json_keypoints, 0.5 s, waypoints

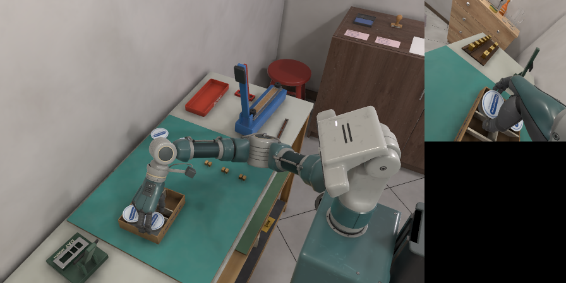R 552 8 868, -1 2 -100, -5 100 2, 71, tips 15 3 125, 24 89 126, 6 89 126, -10 42 58, -22 41 53. Base. Camera 94 513 1838, 33 -64 -69, -88 -47 1
{"arm": {"points": [554.0, 5.3, 988.4, 554.5, -37.1, 867.4, 550.0, 53.4, 869.6], "thumb": [14.8, 3.2, 124.8], "index": [24.0, 88.5, 125.8], "middle": [6.1, 89.0, 125.7], "ring": [-10.5, 41.8, 58.1], "little": [-22.0, 41.0, 52.6]}, "base": [0.0, 0.0, 0.000]}

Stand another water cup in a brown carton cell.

{"arm": {"points": [557.7, 0.6, 1013.4, 557.0, -44.3, 892.2, 552.3, 51.8, 894.8], "thumb": [14.8, 0.6, 124.8], "index": [24.0, 91.3, 125.7], "middle": [6.0, 92.1, 125.6], "ring": [-10.4, 40.9, 62.5], "little": [-21.0, 39.0, 57.9]}, "base": [-0.2, 0.5, 0.000]}
